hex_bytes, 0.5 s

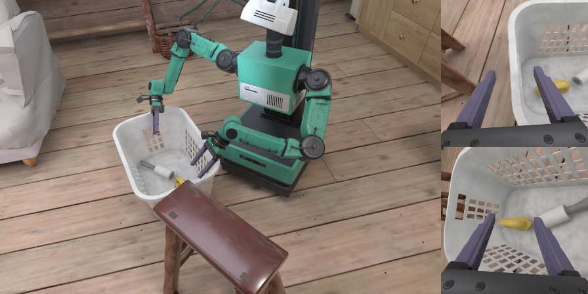R -388 946 1131, -2 61 -79, -39 73 57, 60. L -153 877 800, -65 71 -26, -46 -10 88, 60. Camera 1217, -5 69 72, 100 7 0

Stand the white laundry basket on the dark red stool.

87093147E5F1ABB5204098007FF800800800800419
